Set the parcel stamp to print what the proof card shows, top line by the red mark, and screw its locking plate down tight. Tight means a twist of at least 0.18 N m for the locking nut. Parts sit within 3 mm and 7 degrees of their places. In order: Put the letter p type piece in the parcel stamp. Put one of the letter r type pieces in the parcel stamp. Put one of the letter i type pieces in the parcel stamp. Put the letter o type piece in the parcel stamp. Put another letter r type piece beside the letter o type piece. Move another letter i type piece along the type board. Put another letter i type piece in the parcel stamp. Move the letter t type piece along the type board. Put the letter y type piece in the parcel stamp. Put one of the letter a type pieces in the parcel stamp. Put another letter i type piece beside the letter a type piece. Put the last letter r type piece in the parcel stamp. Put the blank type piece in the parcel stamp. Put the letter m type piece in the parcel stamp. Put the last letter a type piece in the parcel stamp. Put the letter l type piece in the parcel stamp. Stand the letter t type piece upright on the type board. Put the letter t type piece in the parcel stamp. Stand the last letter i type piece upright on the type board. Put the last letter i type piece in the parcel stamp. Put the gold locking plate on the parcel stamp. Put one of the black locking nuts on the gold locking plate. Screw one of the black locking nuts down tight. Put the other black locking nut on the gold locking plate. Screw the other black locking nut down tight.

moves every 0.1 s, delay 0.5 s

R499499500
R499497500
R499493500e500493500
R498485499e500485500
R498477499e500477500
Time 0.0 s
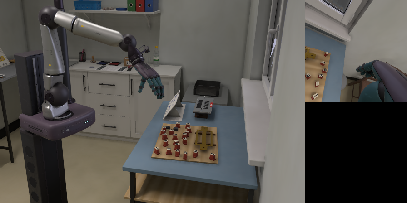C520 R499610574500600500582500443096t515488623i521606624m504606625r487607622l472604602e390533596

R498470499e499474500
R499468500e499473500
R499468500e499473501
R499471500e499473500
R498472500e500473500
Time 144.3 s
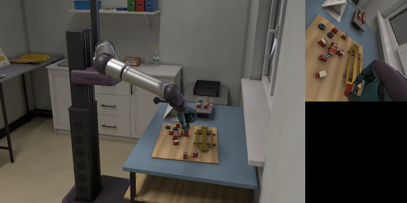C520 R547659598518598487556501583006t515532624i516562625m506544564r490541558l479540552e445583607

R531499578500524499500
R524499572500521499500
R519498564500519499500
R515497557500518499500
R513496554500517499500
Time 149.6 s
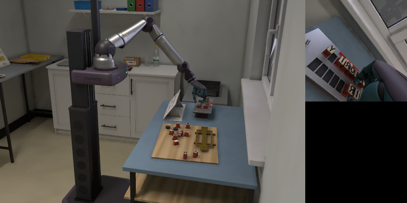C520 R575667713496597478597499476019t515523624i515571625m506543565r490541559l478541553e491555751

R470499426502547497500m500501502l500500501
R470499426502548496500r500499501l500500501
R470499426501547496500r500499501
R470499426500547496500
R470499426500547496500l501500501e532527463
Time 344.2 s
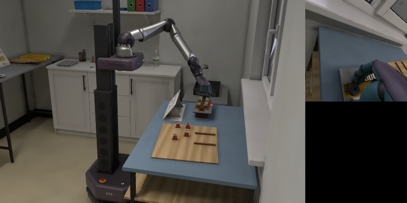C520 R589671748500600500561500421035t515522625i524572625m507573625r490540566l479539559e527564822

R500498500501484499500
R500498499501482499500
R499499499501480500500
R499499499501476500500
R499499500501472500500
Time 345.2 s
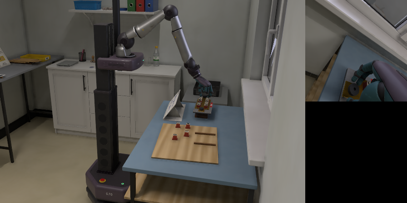C520 R589671748499600500594501465035t515522625i524572625m507572625r490540566l478539560e526538758

R498500499501467500500
R499500498501466500500
R499499498501464500500
R499500499501460500500
R499500499501454499500e481557465
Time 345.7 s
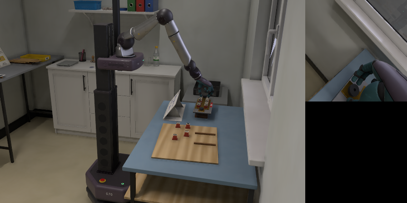C520 R589670748500600500600500508035t515522625i524572625m507572625r490540566l478539560e518542735

R499500499501446500500
R499500499501437500500
R499500501501431500500
R499500501501428500500
R499500502500427501500
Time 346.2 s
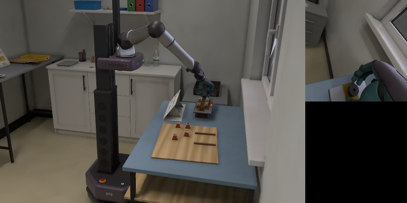C520 R589670748500600499577501564035t515522625i524572625m507572625r490540566l478539560e504563709

R499500503500426501500
R498499504500425501500
R498499504499426501500
R499498504499441501500
R499498503499464502500
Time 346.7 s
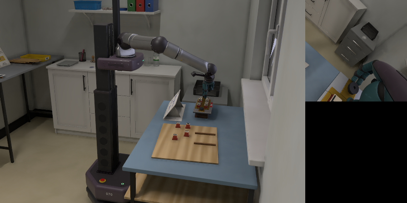C520 R589671747501600500489500599034t515522625i524572625m507572625r490540566l478539560e515583715

hold
hold
hold
hold
hold
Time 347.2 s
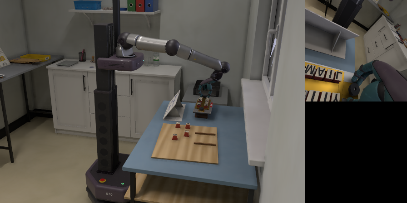C520 R589671747501600501416501554034t515522625i524572625m507572625r490540566l478539560e531588735

Rt500502500i500499500m500498500
Rt500513500i500488500m500488500
R499500500m500488500
Rt500505500i500494500m500495500
Rt501506498i499499499m499498498r500500499l500500499
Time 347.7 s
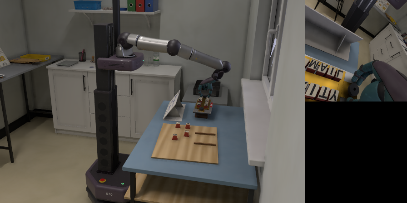C520 R589670748500600500412500547034t515522625i524572625m507572625r490540566l478539560e533589739

Rt501513495i498496498m499495496r500500497l501500497
Rt502519493i498493497m499491495
Rt501514495i499493498m500493497r500500497l501501497
Rt501511497i499495498m500495498r500500497l501501497
R498500501500513499500t501510497r500500497
R498500500500534499500r500500497l500500498e484501470
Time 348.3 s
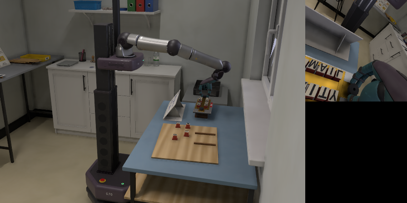C520 R589671748500600500412500547021t515529625i524565626m506565626r490540566l478539560e533589739

R498500500500552499500r500500497l500500498
R499499499501561500500
R499499500501564500500t501513496i499495499m500495498r500501497l500501498
R499499500501567500500t501515495i499494498m500494498
R499499500501568499500t501516495i499492498m500493498
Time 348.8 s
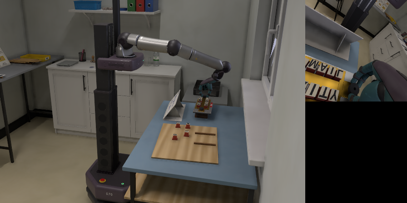C520 R589671748500600500415500553019t515530624i524565625m506564625r490540561l479540555e531589736

R498499500501569499500t501513496i499493498m500494498r499501499l500501499
R498499501501566499500t501510497i499495499m500495499
R499499501501561499500r500501499
R499499501501553499500t501512497r500502499
R499499501501546499500t502514496i499495499m500494498
